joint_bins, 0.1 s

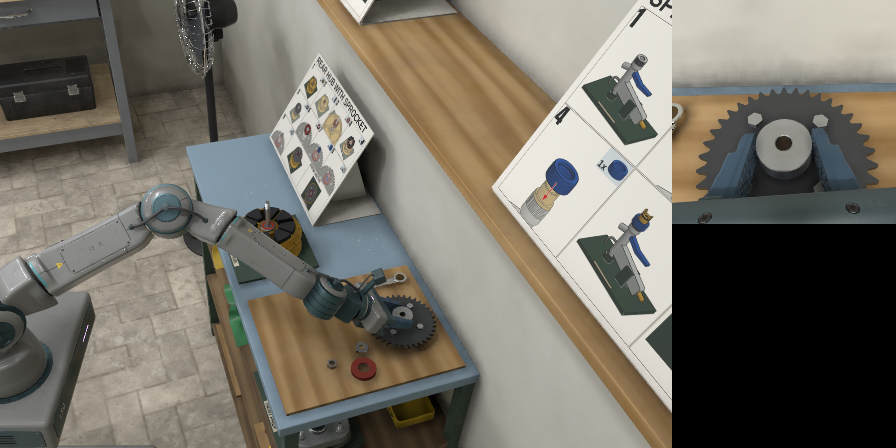R joints -34 70 -54 72 -58 -41 -90, 861 137 887, 77 30 -57, 37 -93 1, 45. Torso joints 483. Base. Camera 639 -904 2067, 5 75 -66, 100 -3 4

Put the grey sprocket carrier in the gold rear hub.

127 124 127 131 125 127 130 82 128 128 128 128
